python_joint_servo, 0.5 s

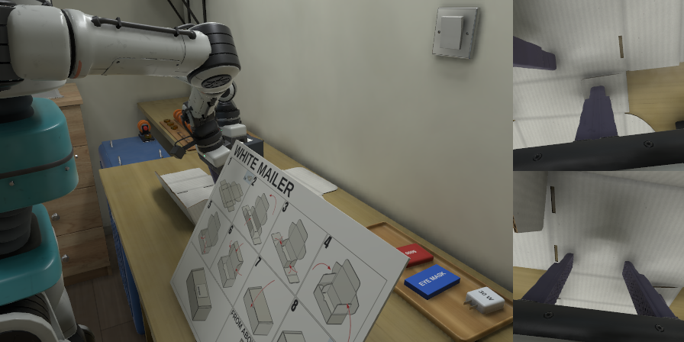R joints 83 -9 -121 68 -103 58 -90, 493 67 17, 27 -2 -96, 6 100 0, 79. L joints 80 24 -110 60 101 -61 30, 559 175 21, -1 -12 -99, 5 99 -12, 0. Torso joints 399. Base. Camera 63 -790 494, 47 80 -38, 85 -52 -3
right.servo_j([1.445, -0.157, -2.116, 1.179, -1.794, 1.018, -1.570])
right.gripper.move(0.079)
left.servo_j([1.390, 0.423, -1.924, 1.045, 1.761, -1.058, 0.527])
left.gripper.move(0.000)
torso.move(0.399)
base.move(0.000, 0.000, 0.000)

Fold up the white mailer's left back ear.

right.servo_j([1.432, -0.160, -2.122, 1.165, -1.792, 1.011, -1.580])
right.gripper.move(0.080)
left.servo_j([1.489, 0.458, -1.944, 1.142, 1.785, -1.109, 0.572])
left.gripper.move(0.026)
torso.move(0.397)
base.move(0.000, 0.000, -0.001)
